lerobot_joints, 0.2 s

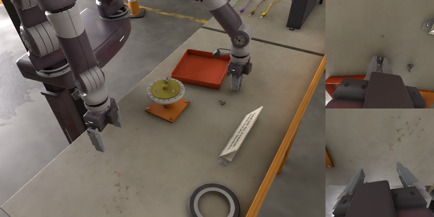R joints 24 15 34 124 0 7 -25, 292 -293 115, 0 0 -100, 0 -100 0, 94. L joints -2 70 10 57 0 43 -11, 589 167 26, 1 0 -100, -23 -97 -1, 18. Torso joints 828. Base. Camera 724 -712 750, -35 63 -69, 91 40 -9
{"right_j1.pos": 24.3, "right_j2.pos": 15.1, "right_j3.pos": 33.5, "right_j4.pos": 124.0, "right_j5.pos": 0.3, "right_j6.pos": 7.4, "right_j7.pos": -24.7, "right_grip.pos": 100, "left_j1.pos": -2.4, "left_j2.pos": 69.8, "left_j3.pos": 9.6, "left_j4.pos": 56.6, "left_j5.pos": -0.2, "left_j6.pos": 43.3, "left_j7.pos": -11.1, "left_grip.pos": 19, "t1.pos": 827.8, "forward.pos": 0.0, "left.pos": 0.0, "turn_left.pos": 0.0}

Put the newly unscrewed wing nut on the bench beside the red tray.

{"right_j1.pos": 24.4, "right_j2.pos": 15.0, "right_j3.pos": 33.5, "right_j4.pos": 124.1, "right_j5.pos": 0.3, "right_j6.pos": 7.3, "right_j7.pos": -24.7, "right_grip.pos": 100, "left_j1.pos": -2.4, "left_j2.pos": 69.3, "left_j3.pos": 9.7, "left_j4.pos": 57.0, "left_j5.pos": -0.3, "left_j6.pos": 43.2, "left_j7.pos": -11.0, "left_grip.pos": 25, "t1.pos": 827.8, "forward.pos": 0.1, "left.pos": 0.1, "turn_left.pos": 0.0}
